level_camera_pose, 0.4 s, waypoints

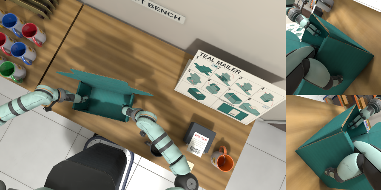R -76 1036 40, 7 97 25, -96 0 28, 3, tips 12 31 103, 18 47 104, 3 48 104. L -324 1030 102, 8 96 25, -97 2 24, 19, tips 13 -27 103, 18 -59 105, 3 -58 104. Base. Camera 1090, -1 99 11, 100 1 0
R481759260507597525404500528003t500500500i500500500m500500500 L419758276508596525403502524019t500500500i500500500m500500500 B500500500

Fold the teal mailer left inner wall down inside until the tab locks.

R481760260507597525404499528000t507533481i499480489m501488494 L418761276507597525403501524006t501492498i500509498m500505499
